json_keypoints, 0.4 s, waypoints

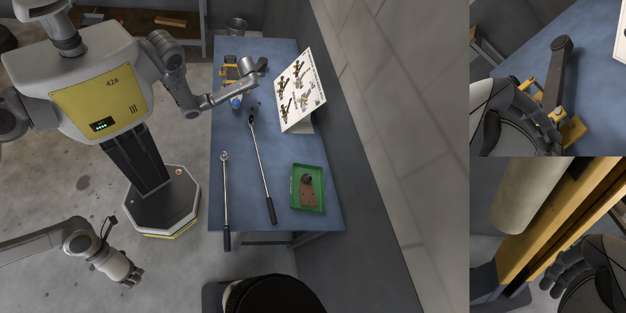R 486 -226 146, 0 0 -100, 99 17 0, 43, tips 14 21 134, 25 81 135, 7 80 136, -11 81 131. L 31 693 135, 1 0 -100, 73 -68 0, 7, tips 17 -40 133, 27 -65 135, 7 -62 135, -11 -46 60. Base. Camera 713 -31 1025, -35 36 -87, 64 77 7
{"right": {"points": [486.0, -226.2, 265.5, 455.0, -231.4, 145.5, 517.1, -220.7, 145.6], "thumb": [13.7, 21.0, 134.1], "index": [25.1, 80.5, 135.0], "middle": [6.5, 80.1, 135.5], "ring": [-11.3, 81.1, 130.9]}, "left": {"points": [30.0, 692.8, 254.8, 41.0, 684.1, 134.9, 21.3, 702.4, 134.8], "thumb": [16.9, -40.3, 133.3], "index": [26.7, -64.8, 134.9], "middle": [6.5, -61.8, 134.5], "ring": [-10.8, -46.4, 60.0]}, "base": [0.0, 0.0, 0.000]}

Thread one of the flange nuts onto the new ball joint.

{"right": {"points": [485.9, -226.3, 265.5, 454.8, -231.4, 145.5, 517.1, -220.7, 145.6], "thumb": [13.5, 20.1, 134.5], "middle": [6.6, 80.0, 135.5], "ring": [-11.3, 81.0, 131.0]}, "left": {"points": [-1.9, 672.0, 257.6, 7.6, 670.2, 137.6, -11.9, 674.9, 137.6], "thumb": [16.0, -50.4, 129.2], "index": [24.6, -56.9, 131.9], "middle": [6.5, -57.7, 132.5], "ring": [-10.8, -45.6, 60.7]}}
